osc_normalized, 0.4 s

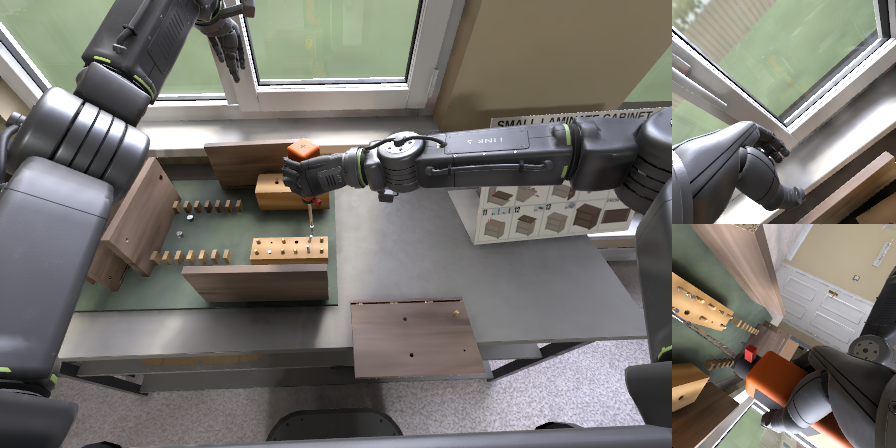R 532 55 986, 76 56 -33, -61 78 -9, 25, tips 13 11 105, 17 55 106, 4 43 100, -11 41 96, -23 48 90. L 749 177 1077, 1 -1 -100, -100 -4 -1, 40, tips 12 -13 105, 18 -66 105, 3 -66 105, -10 -66 102, -23 -68 91. Base. Head -2 52. Camera 130 -3 1346, 61 -2 -79, -4 -100 0

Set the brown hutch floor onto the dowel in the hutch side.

[0.000, 0.002, 0.000, 0.000, 0.000, 0.000, 0.74, 0.000, 0.000, 0.000, 0.000, 0.000, 0.000, 0.000, 0.000, 0.000, 0.000, 0.000, 0.000, 0.000, 0.000, 0.000, 0.000, 0.003, -0.548, 0.000, 0.000, 0.000, 0.00, 0.000, 0.000, 0.000, 0.000, 0.000, 0.000, 0.000, 0.000, 0.000, 0.000, 0.000, 0.000, 0.000, 0.000, 0.000, 0.000, 0.000, 0.000, 0.000, 0.000]
